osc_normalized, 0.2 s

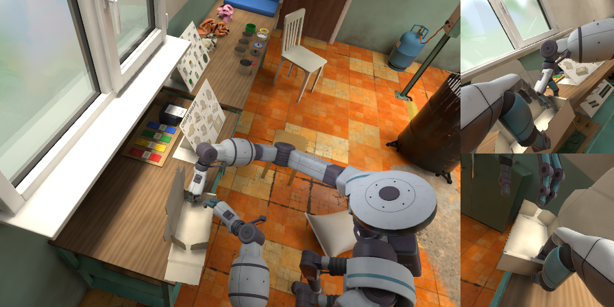R 833 -93 36, 0 0 -100, 12 99 0, 4, tips 18 38 152, 29 59 154, 6 66 154. L 710 8 137, 36 -29 -89, -83 34 -44, 93, tips 21 -1 153, 30 -114 155, 5 -114 154. Base. Camera 629 639 1328, 8 -64 -77, -95 -27 13

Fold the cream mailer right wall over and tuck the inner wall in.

[0.038, -0.002, 0.001, 0.002, -0.003, -0.089, 1.00, 0.000, -0.023, 0.013, 0.001, 0.015, 0.007, 0.000, 0.000, 0.000, 0.012, 0.274, 0.009, -0.075, 0.123, 0.045, -0.56, 0.000, 0.000, 0.000, 0.000, 0.000, 0.000, 0.000, 0.000, 0.000, 0.000, 0.000, 0.000]
